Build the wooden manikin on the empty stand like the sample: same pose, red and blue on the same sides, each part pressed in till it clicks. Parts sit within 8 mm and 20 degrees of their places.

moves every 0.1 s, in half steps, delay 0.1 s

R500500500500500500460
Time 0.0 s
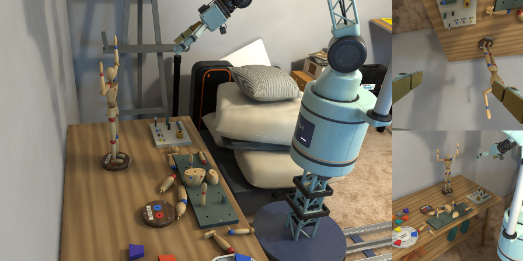C530 R485615619426566491502489401176e591451611

R500502497496500498460
R500506494493498495460
R499518487489496491464
R498532474485494487500
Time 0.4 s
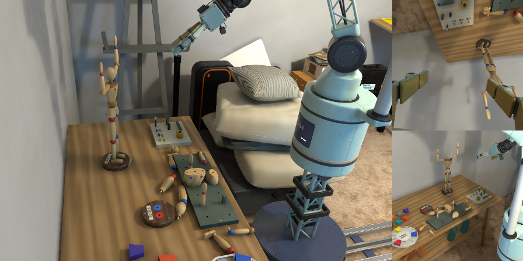C530 R485616617427568488503485401146e591451612

R500546462482492481500
R501554453481490477500
R501562448484488474500
R499568446488488473500
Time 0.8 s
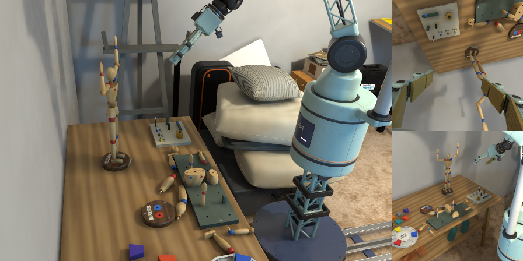C530 R485627609439575475505472404131e583455614

R501572442493488471500
R501574442496486472500
R501576439497486473500
R501578439501488475500
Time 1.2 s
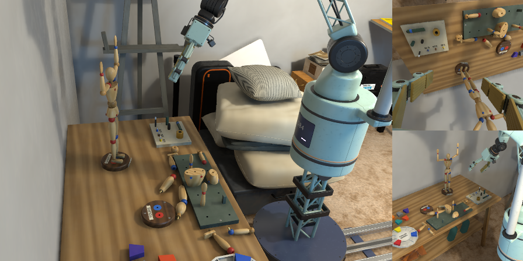C530 R485643596459585466508466406132e569462613

R501578439505488473500
R500580438510486475500
R500582441512486478500
R502582441512488481500
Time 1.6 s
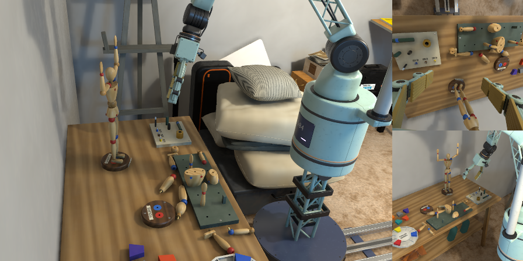C530 R485660583479592468511469405132e553473605

R501582442515488484500
R500582443516488485500
R500582443518490487500
R501586448519490491500
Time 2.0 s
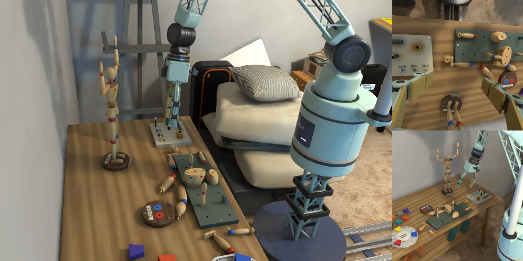C530 R485679570494597477516478404132e537486592

R501584453519490494500
R502582458517492495500
R501572469514494498500
R501558480510496499500
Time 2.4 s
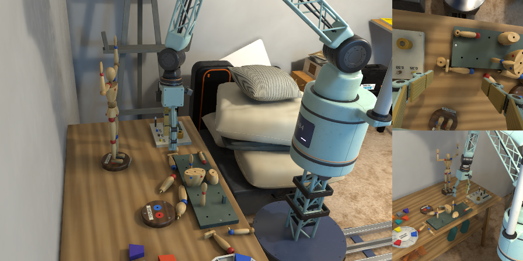C530 R485697561502599490522490403131e525500576

R500536492506498500500
hold
hold
hold
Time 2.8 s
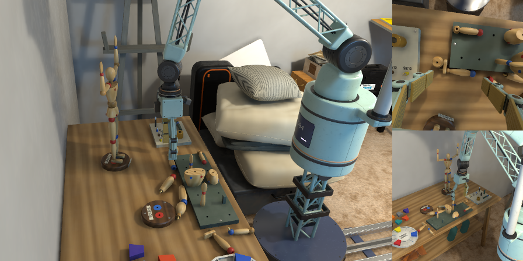C530 R485704559502600494523493403132e521508570

hold
R501518499
R501534499
R500548497
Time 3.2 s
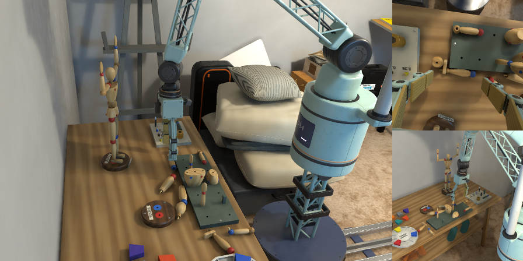C530 R485706559502600493523493403131e520508570

R500548497
R500544497
R501536499
R501520499
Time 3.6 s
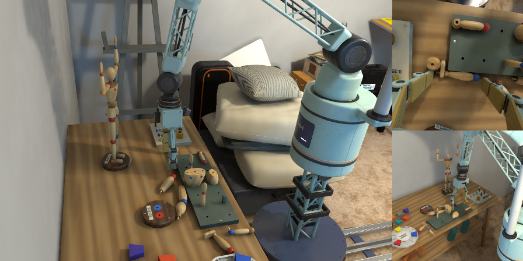C530 R485716558502600494523493403132e515517569

hold
hold
R500500500
R500500500500500500460
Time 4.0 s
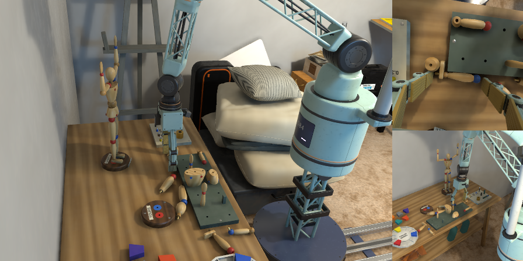C530 R486717558502600493523493403131e514519568

R500500500500500500460
R500500500500500500460
hold
R500500500500502500460
R500500500500500500490
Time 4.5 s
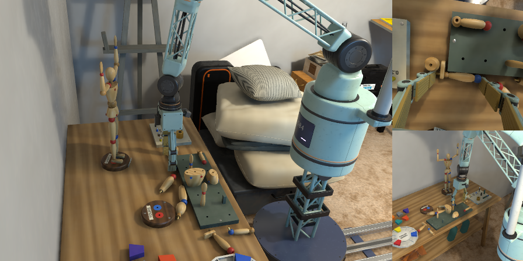C530 R485717558502600493523493403119e514519568

R500500500500500500490
R500500500500500500490
hold
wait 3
R492498497
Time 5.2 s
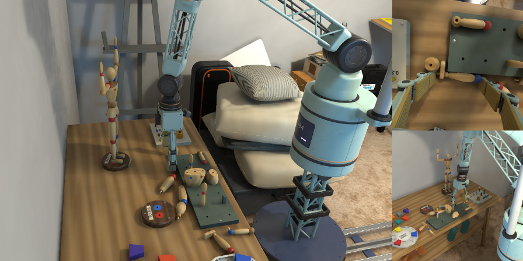C530 R485717558502600493523493403119e514519568

R483496494
R479496492
R476498492
R478502491
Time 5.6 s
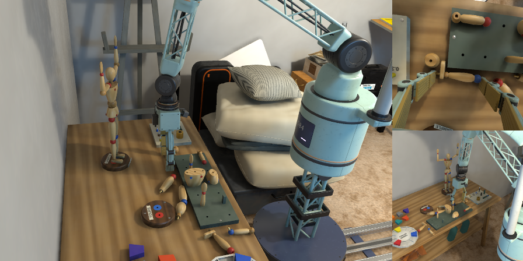C530 R483717557502600494523493403119e514519568

R481504491
R487504495500500503500
hold
R500500500
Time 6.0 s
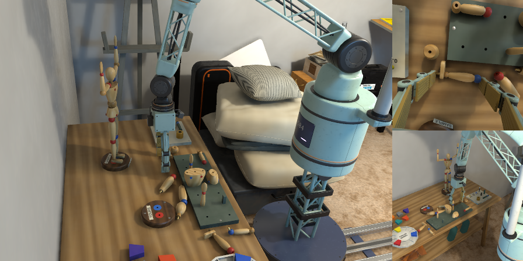C530 R479717555502600494523493403119e513521567

hold
R500500500501500499513
hold
hold
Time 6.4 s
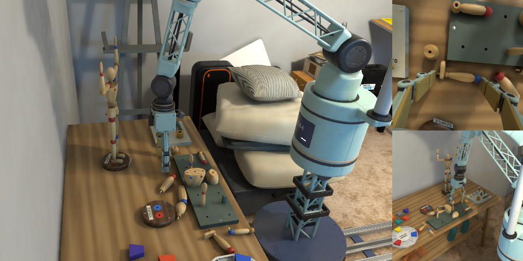C530 R479717555501600494523494403119e513521566

hold
R500498500
R500488500
R500476503
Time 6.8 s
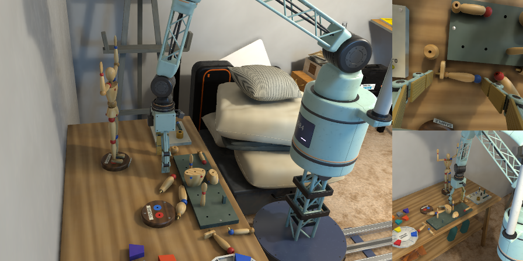C530 R479717555502600494523494403132e513521566

R500466503
R500466503
R499478501
R500492500
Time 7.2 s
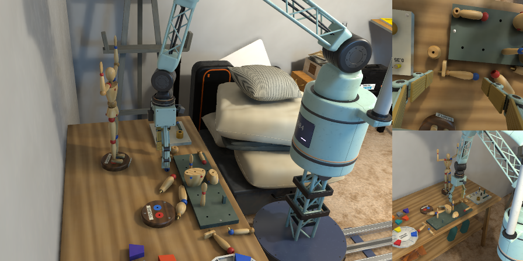C530 R479711556501600494523494403132e516515567

hold
hold
R500500500500494500460
R499500499500486500460
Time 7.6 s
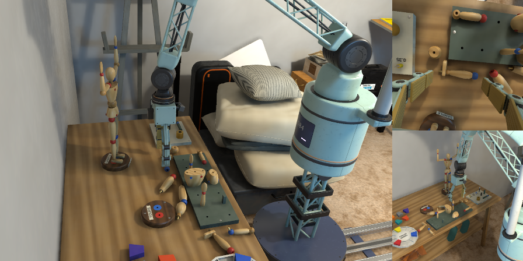C530 R479710556501600494523494403132e517514567

R500496497501478501460
R502494496503472503460
R504492496504468502460
R503490494504466502460
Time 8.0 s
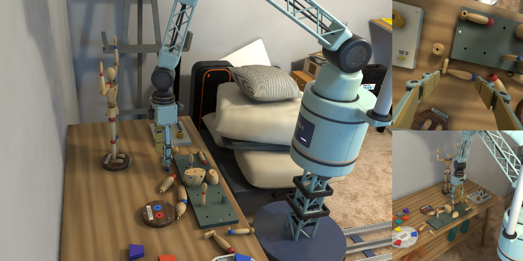C530 R479709555501600495538495408092e518514566

R503490494504464502463
R505490493504464502500
R505490493503466500500
R505490493504466499500
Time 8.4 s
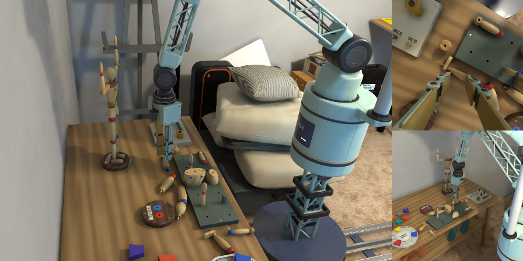C530 R480707554501600498561498421041e519512563

R505490493506466500500
R505490493506466500500
R505490493506464500500
R505490493503464500500
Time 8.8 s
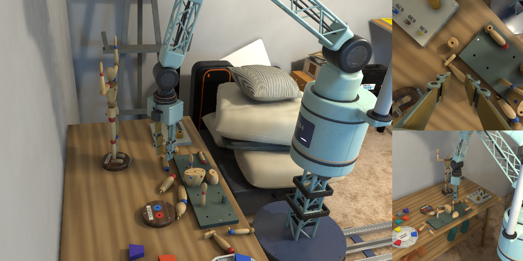C530 R481705553500600502580501440041e521510560

R506492492503466500500
R505492493504466499500
R503492492506466500500
R503492494506466500500
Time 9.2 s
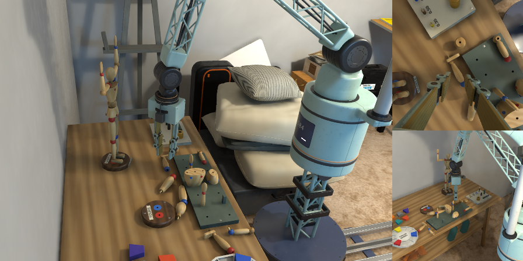C530 R482703551500600505593502463041e523508557

R503492494504464499500
R502494493506464497500
R503496494506466497500
R505498493504466499500
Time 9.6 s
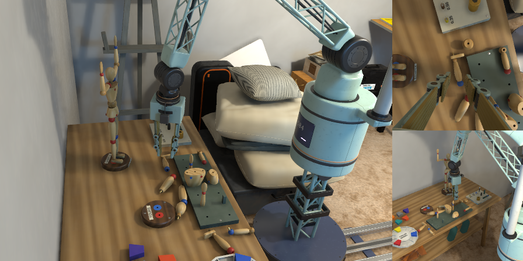C530 R482701550498600508599502490041e525507554

R503502494504468499500
R502504496506470497500
R501506499506476497500
R500506500504482499500
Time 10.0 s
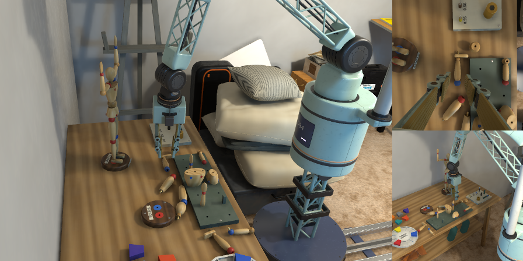C530 R483701549497599511599501515041e525507551

R500504500501490499500
hold
hold
hold
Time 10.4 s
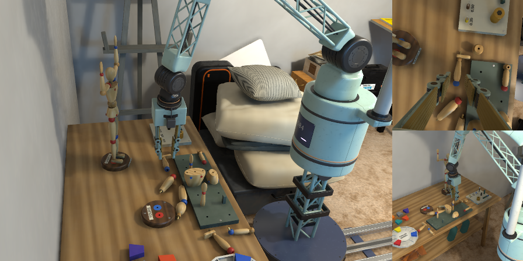C530 R483702549498599513597499523041e525508550

R501516501
R500534503
R498546504
R500548503
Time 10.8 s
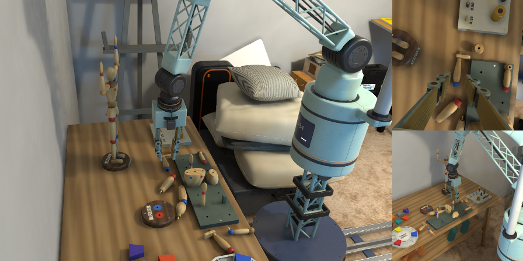C530 R483706549498599513597499523041e523511550

R500544503
R500536503
R500518503500500503500
hold
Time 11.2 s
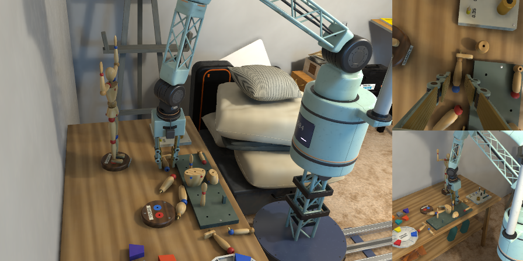C530 R483715550498599513597499523041e519519549

hold
R500500500
R500500500500500500460
R500500500
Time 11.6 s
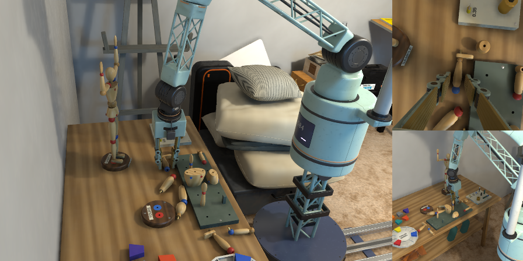C530 R483716550497599513597500523041e518519549

hold
hold
hold
hold
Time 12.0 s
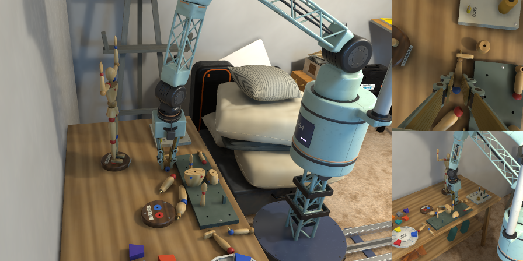C530 R483716550497599513597500523022e518519549

hold
hold
R500484500
R503464500500500497500
R514446498502500490500
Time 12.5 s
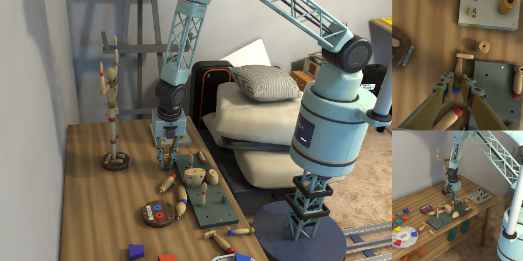C530 R483714550497599513597500523021e519518549

R527438497502502485500
R546432493498502477500
R557428491493504471500
R561432487486506467500
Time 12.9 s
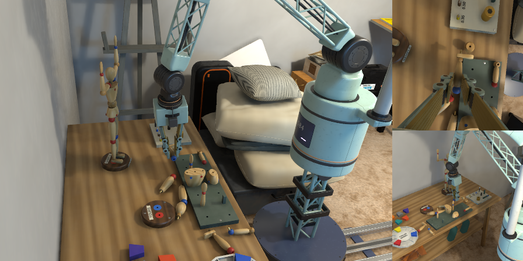C530 R490700549508599513597490522021e525508550

R560440483479508465500
R555448482473508468500
R548454481470508470500
R540460482468510475500
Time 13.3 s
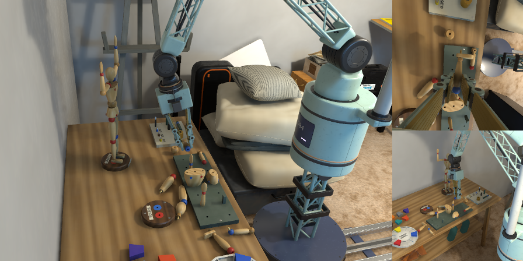C530 R503687546528596498594473520021e529500558

R535464482467512476500
R529468479466512477500
R524472478465510480500
R519476477465512483500
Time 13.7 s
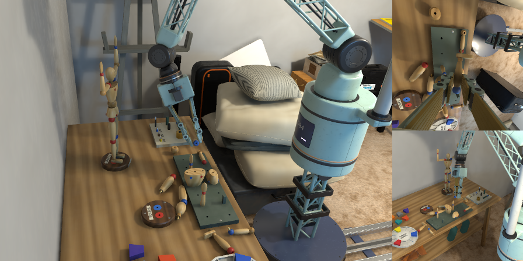C530 R510679541541588475591463521021e527499569

R517480477464512487500
R512482475462514489500
R510484475462514489500
R505488473464514490500
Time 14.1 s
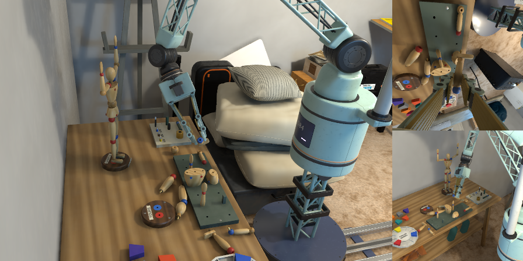C530 R514675536545575452589461522021e523503579

R500490470463516493500
R497492467463516493500
R494494467463516496500
R489498464463518498500
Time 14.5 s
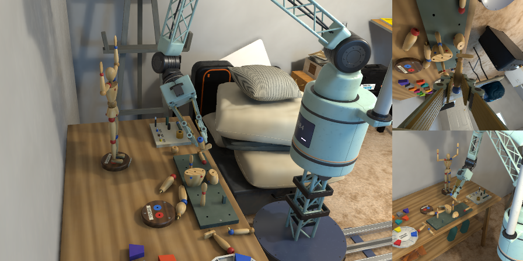C530 R514673529543558431589462523021e517511587

R482500462465520500500
R476504457464520503500
R471508454466520504500
R461514449467520509500
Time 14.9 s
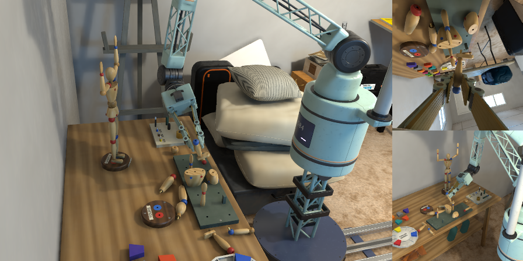C530 R510673520533539414592468521021e510523592

R454520444468520513500
R445528437471520516500
R438534432474518519500
R434540431482508519500
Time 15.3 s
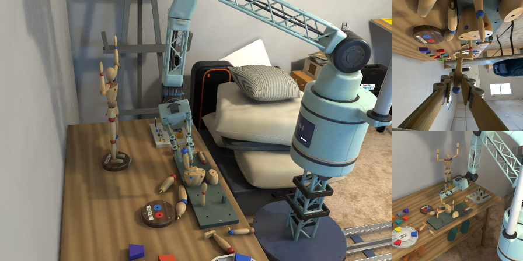C530 R499677508520522405597480516021e503539590

R432542432494500520500
R433546436498496518500
R439548442499498517500
R452548457499500514500
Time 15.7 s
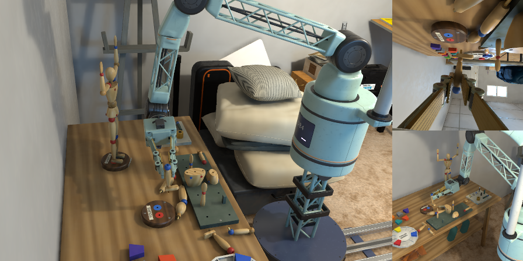C530 R485686494521519404598494521021e498555579

R470540470501502510500
R484524485
hold
hold
